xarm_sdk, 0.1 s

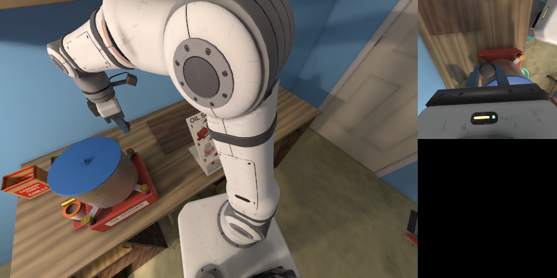R 397 328 311, 1 -1 -100, -94 -33 0, 34. Base. Camera -5 132 689, 59 -14 -80, -24 -97 0
arm.set_servo_cartesian([396.7, 328.1, 310.8, -179.9, -0.6, -70.7])
arm.set_gripper_position(264)
base.move(0.0, 0.0, 0.0)

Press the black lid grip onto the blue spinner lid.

arm.set_servo_cartesian([363.3, 363.3, 331.6, -180.2, -0.4, -70.8])
arm.set_gripper_position(216)
